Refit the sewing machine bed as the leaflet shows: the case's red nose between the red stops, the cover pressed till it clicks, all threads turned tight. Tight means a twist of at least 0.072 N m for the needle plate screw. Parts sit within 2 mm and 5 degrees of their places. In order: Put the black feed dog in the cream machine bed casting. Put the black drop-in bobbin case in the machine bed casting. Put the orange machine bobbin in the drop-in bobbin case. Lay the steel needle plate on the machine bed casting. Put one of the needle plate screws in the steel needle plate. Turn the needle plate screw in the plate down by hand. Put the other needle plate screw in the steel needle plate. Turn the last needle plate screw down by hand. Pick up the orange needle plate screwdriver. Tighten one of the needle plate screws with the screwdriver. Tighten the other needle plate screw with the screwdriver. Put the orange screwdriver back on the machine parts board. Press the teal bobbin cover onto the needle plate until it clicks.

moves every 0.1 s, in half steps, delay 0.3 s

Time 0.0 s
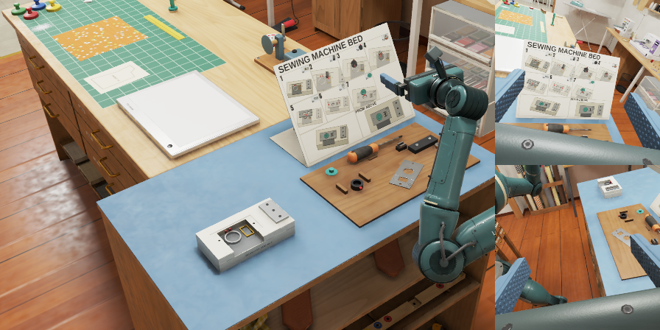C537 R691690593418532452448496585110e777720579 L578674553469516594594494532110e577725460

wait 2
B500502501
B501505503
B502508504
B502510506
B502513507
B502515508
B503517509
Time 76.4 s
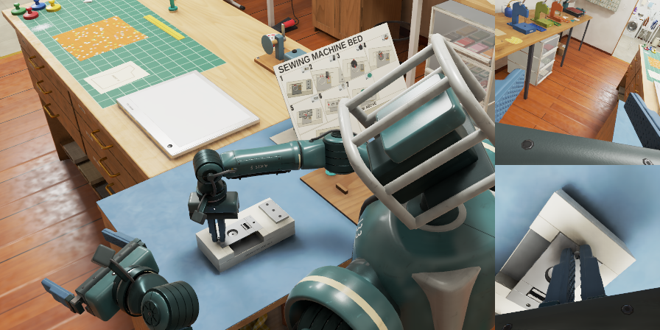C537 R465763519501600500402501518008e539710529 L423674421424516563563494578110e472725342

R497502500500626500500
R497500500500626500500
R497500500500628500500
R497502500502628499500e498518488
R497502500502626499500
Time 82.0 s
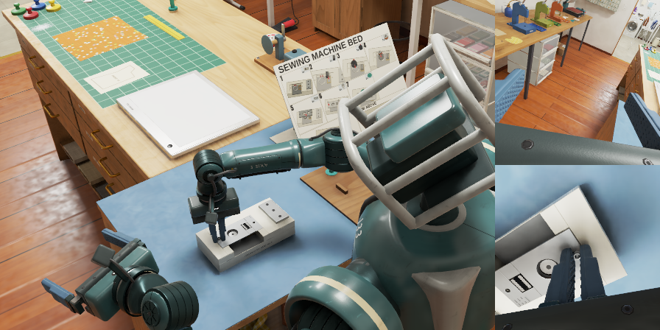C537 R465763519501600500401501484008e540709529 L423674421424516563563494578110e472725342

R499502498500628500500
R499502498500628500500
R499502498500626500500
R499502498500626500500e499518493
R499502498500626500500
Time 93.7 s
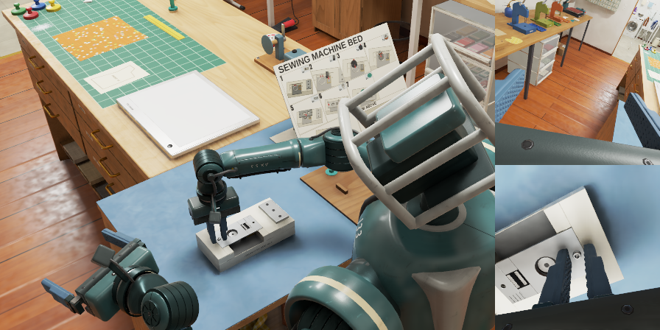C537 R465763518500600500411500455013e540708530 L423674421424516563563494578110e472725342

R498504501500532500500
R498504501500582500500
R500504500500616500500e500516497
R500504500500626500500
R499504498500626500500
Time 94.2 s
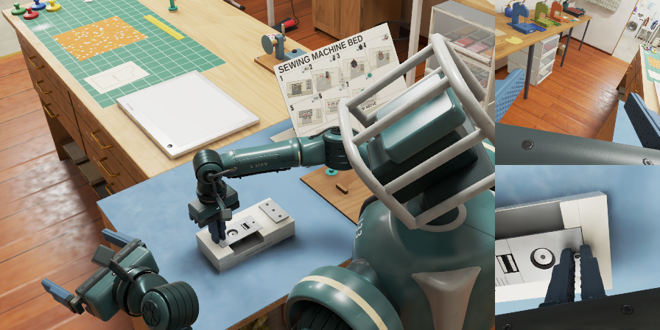C537 R465763518501600500417501444008e539708530 L423674421424516563563494578110e472725342

R499504498500626500500
R499504498500628500500
R499504498500628500500
R499504498500628500500
R499504498500628500500e498518491
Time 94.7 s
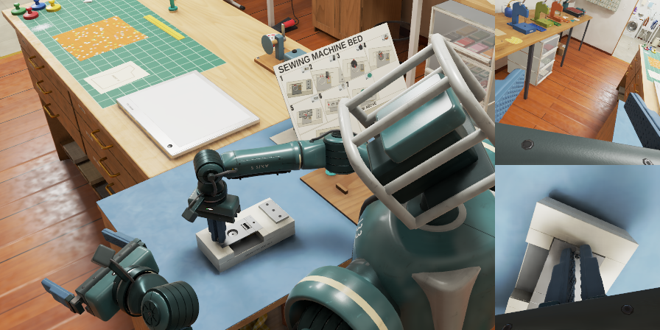C537 R465763518500600500411500545008e540710529 L423674421424516563563494578110e472725342

R500504500500626500500
R500504500500628500500
R500504500500628500500
R499504498499628498500
R499504498499628498500
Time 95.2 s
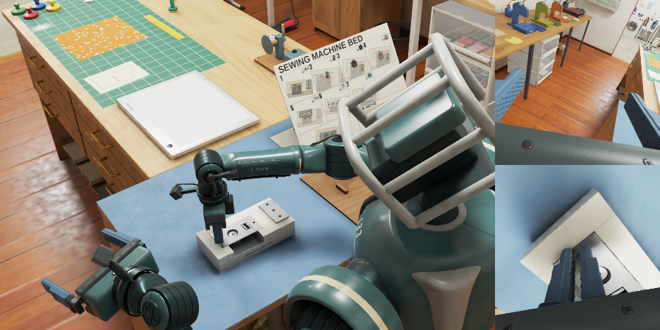C537 R465763518500600500502500600008e540713528 L423674421424516563563494578110e472725342

R499504498500628500500e498522488
R500504500500628500500
R500504500500626500500
R500504500500626500500
R499504498500626500500
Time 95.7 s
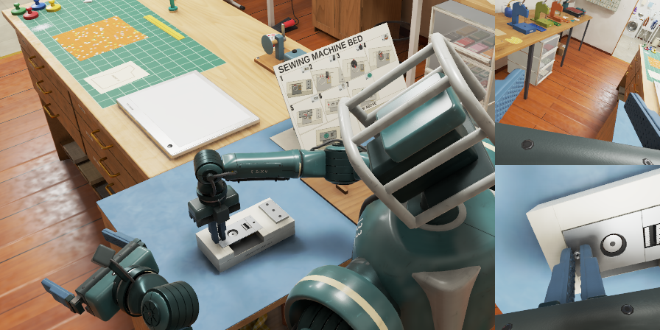C537 R465763518500600500591500541008e539717526 L423674421424516563563494578110e472725342

R499504498499628498500
R500504497499628498500
R502504499500596500500
R502504499500548500500
hold
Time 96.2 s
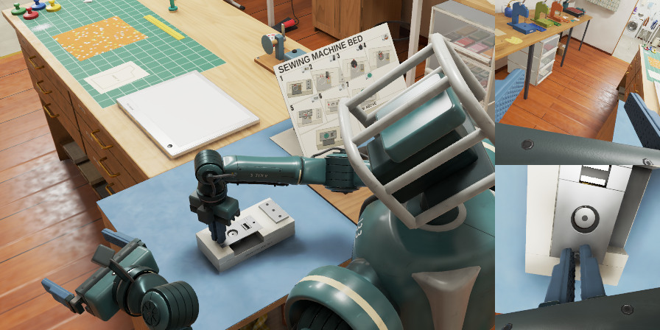C537 R465763518500600500577500436008e539720524 L423674421424516563563494578110e472725342

hold
R500500500500500500500
hold
hold
hold
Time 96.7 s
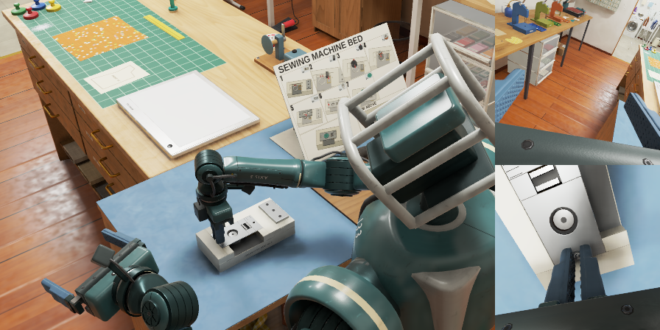C537 R465763518500600500544500410008e539722523 L423674421424516563563494578110e472725342

hold
R500500500500500500510
R500500500500500500509
hold
hold
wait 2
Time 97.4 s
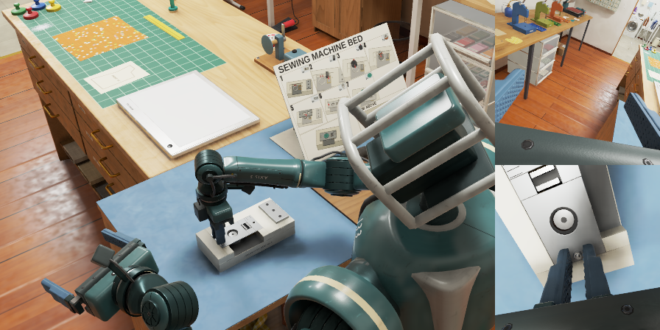C537 R465763518500600500544500410017e539722523 L423674421424516563563494578110e472725342

R500488500500502500500
R503476500500500503500
R517468512505494516500
R538468526513486528500
R562474542519480536500
R578482553523472538509
R589492560530466535500
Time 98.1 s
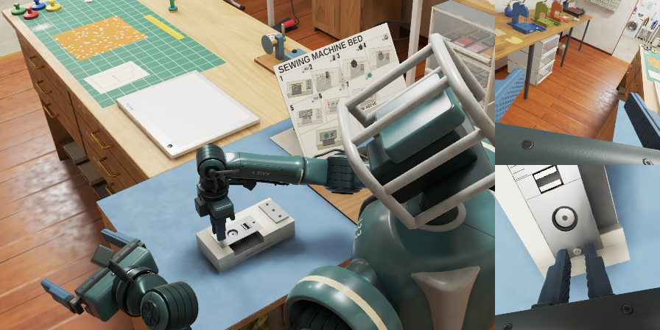C537 R467758519495600501545503411017e542722526 L423674421424516563563494578110e472725342

R596496562537464527500
R598498565541462516500
R599500566543460506500
R599500566542458495500
R598500565540458483500
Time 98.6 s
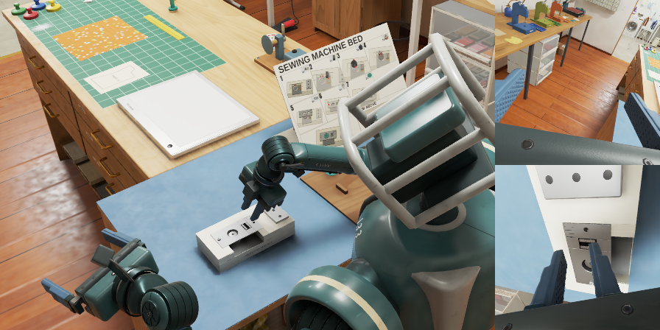C537 R487754533463591519560539430026e574731544 L423674421424516563563494578110e472725342

R594500563537458476500
R590502561533458471500
R590500561532458467500
R589500560531460465500
R588500558528460465500
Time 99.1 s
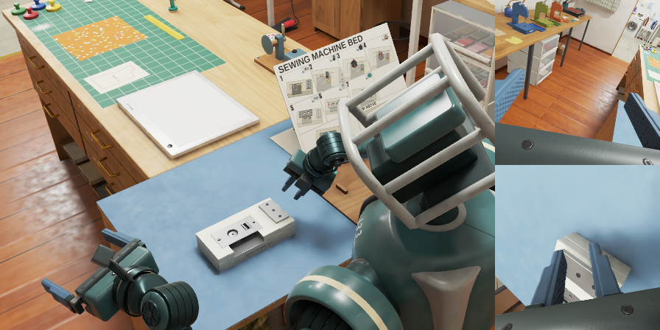C537 R512754550457583535581552475026e607723551 L423674421424516563563494578110e472725342

R585500558527458463500
R586500556526458462500
R585500558523458461500
R586500556522458460500
R586500559522458460500
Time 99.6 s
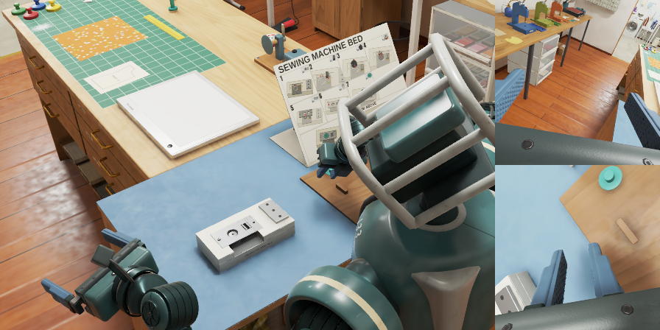C537 R535754565468584544595525520026e628710549 L423674421424516563563494578110e472725342

R588500558519458459500
R589500560517458461500
R590500561516458459500
R593500561513460456500
R595500565505458455500
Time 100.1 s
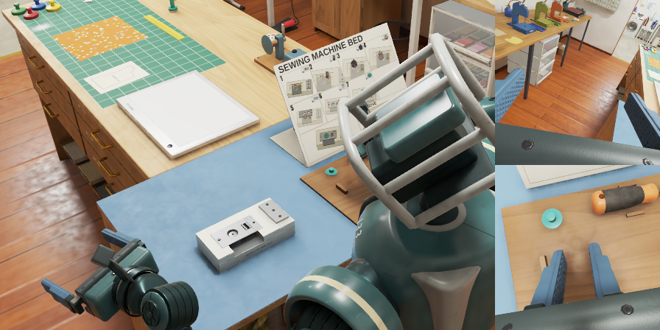C537 R558754581480584550582486556026e643698542 L423674421424516563563494578110e472725342

R598500568498458456500
R598500568486458460500
R598500565474460464500e503502497
R597502566463462470500
R591506563458462477500
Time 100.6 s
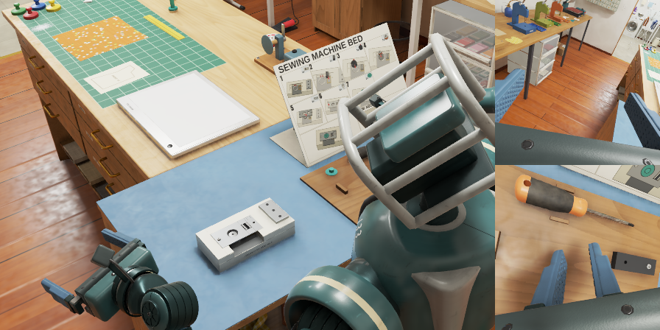C537 R583754597493585552544456578026e651688535 L423674421424516563563494578110e472725342

R581514556456466487500
R569520547459474494500
R548530531464480500500
R527538517472486500500
R512534508484492500500
